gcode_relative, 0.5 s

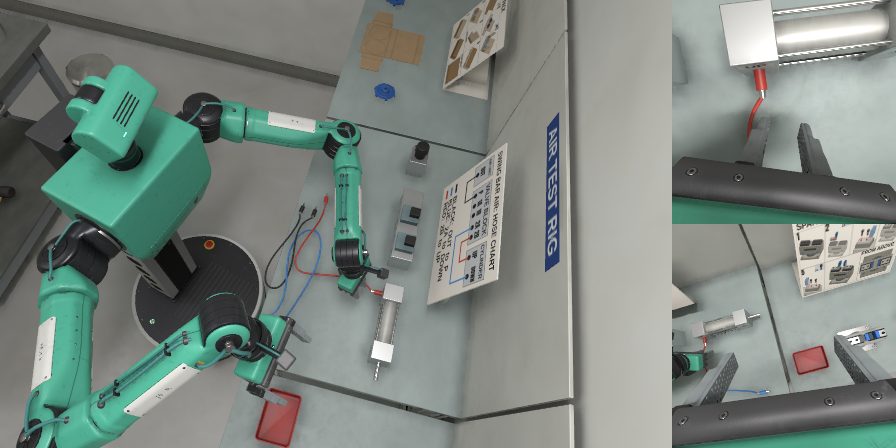R 640 -228 1323, 53 7 -85, 13 -99 0, 110. L 665 114 938, 28 -1 -96, -6 -100 -1, 33. Base. Camera 720 -339 2177, -16 44 -89, 88 46 7

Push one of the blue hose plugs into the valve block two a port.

T2 G91 G1 X-44.6 Y-57.7 Z-0.4 A0.0 B2.0 C-20.6 S32.8
